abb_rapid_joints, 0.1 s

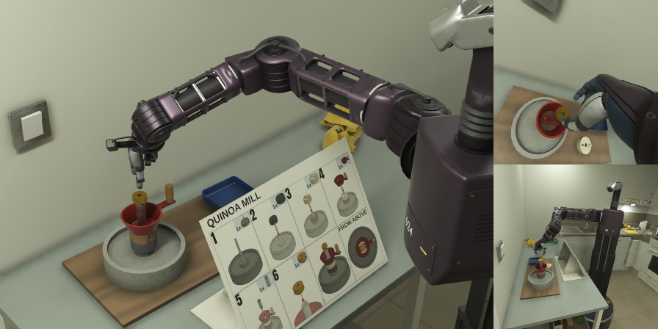R joints 97 58 -112 80 62 -82 112, 539 -440 247, 7 5 -100, 11 -99 -5, 25, tips 13 14 104, 13 66 105, 5 37 62, -8 33 56, -17 33 50. Torso joints 829. Base. Camera 577 884 1175, -16 -81 -57, -98 19 1
MoveAbsJ [97.2,58.3,-111.9,79.6,61.9,-81.9,111.8], vmax, fine, tool0;
g_MoveTo 25.2;
Set_thumb [13.1,13.5,104.5];
Set_index [12.9,65.6,105.3];
Set_middle [4.7,37.0,62.0];
Set_ring [-8.2,33.4,55.8];
Set_little [-17.4,32.8,50.2];
Set_torso [828.8];
Set_base [0.0,0.0,0.0];

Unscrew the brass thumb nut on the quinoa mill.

MoveAbsJ [103.9,50.3,-127.4,73.4,71.9,-81.0,117.4], vmax, fine, tool0;
g_MoveTo 26.0;
Set_thumb [13.1,13.4,104.5];
Set_index [12.9,65.8,105.3];
Set_middle [5.2,36.6,61.9];
Set_ring [-8.3,33.3,55.7];
Set_little [-17.9,32.9,50.2];
Set_torso [827.7];
Set_base [0.0,-0.2,0.0];
